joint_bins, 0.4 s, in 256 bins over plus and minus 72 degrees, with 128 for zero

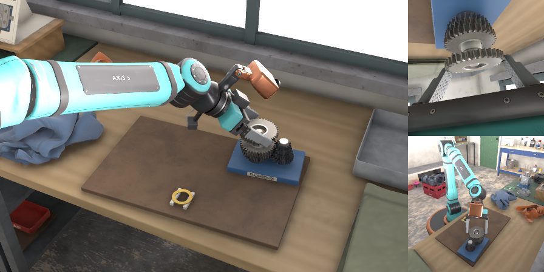R joints 25 -5 118 -48 32 66, 617 -361 916, 41 -63 -66, 84 54 0, 91. Camera -295 -567 1642, 73 27 -63, 35 -94 -1

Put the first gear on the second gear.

128 129 130 123 126 134 187
